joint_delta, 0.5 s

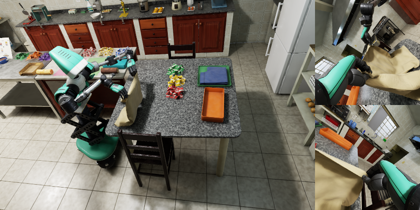R joints 137 48 -105 117 59 -85 86, 575 -171 1066, 32 -11 -94, 89 -30 34, 0, tips 27 51 119, 16 61 125, 4 51 121, -12 53 122, -28 55 109. L joints 87 51 -48 91 115 -68 -52, 577 127 1071, 30 -36 -88, -6 92 -39, 0, tips 10 -50 120, 23 -55 125, 3 -60 127, -13 -52 122, -23 -56 109. Torso joints 173. Base. Camera 1137 -1375 2109, -18 71 -68, 98 13 -13

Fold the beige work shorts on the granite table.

R519535514579517456526500t493522486i504478490m501499500r500500500l500500500 L466569525607515526542500t510475486i496519491m501514493r500501500l496504499 B536500499
